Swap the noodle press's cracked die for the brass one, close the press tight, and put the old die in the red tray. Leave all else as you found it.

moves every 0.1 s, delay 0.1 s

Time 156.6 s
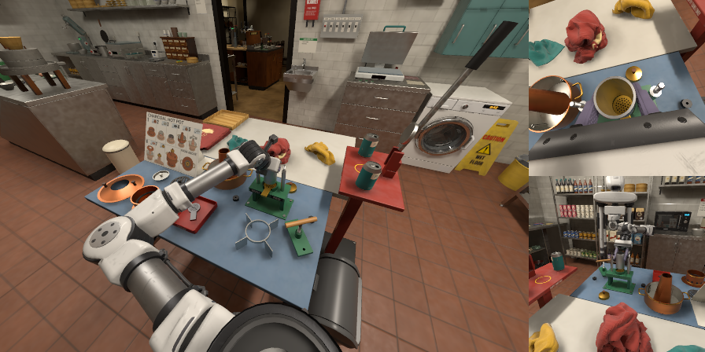C541 R512616400530571564590500457055e429587301 E507541

R500507501
R500510501
R500512500
R500511499
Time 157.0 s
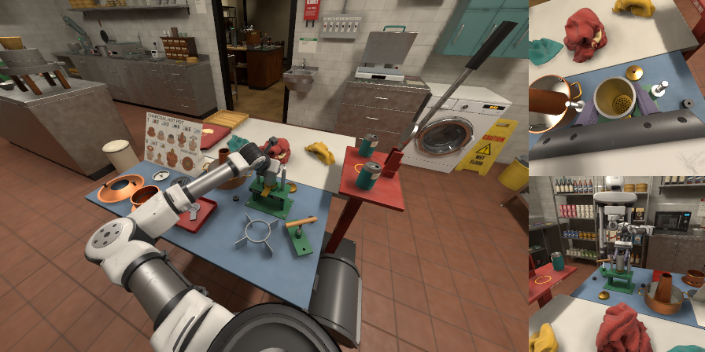C541 R512619400530571564590500457055e429589301 E507541

R500508499
R500504499
hold
hold
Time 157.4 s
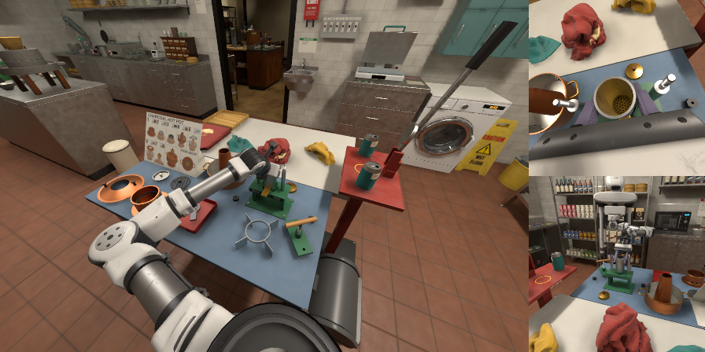C541 R512623400530571564590500457055e429591300 E507541

R499499500
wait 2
R500499499
hold
R500500499
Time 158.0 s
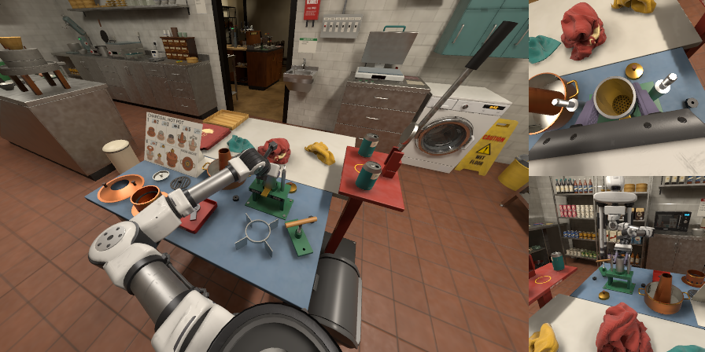C541 R512623400530571564590500457055e429591300 E507541

R500501500500500500511
hold
hold
R500501500
R500501500
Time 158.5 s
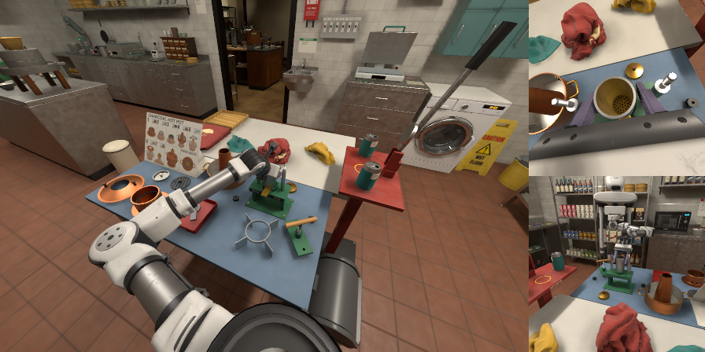C541 R512623400530571564590500457066e429591300 E507541

hold
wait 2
R498496496
R496490491
R492481483
